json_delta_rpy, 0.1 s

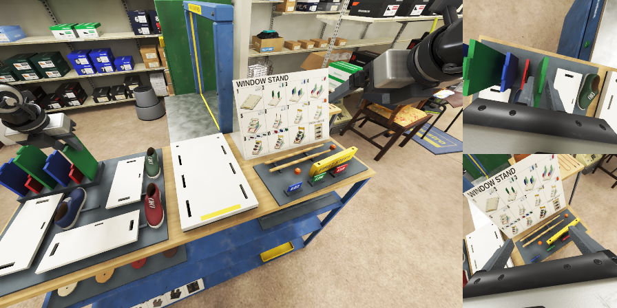R 467 -279 1181, 68 1 -73, 1 -100 0, 110. L 492 485 1007, 32 12 -94, 34 -94 0, 24. Base. Camera 122 1 1340, 72 0 -69, 1 -100 0

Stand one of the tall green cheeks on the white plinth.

{"left": {"position": {"x": 1.2, "y": -0.1, "z": -1.3}, "grip": 0.00}}
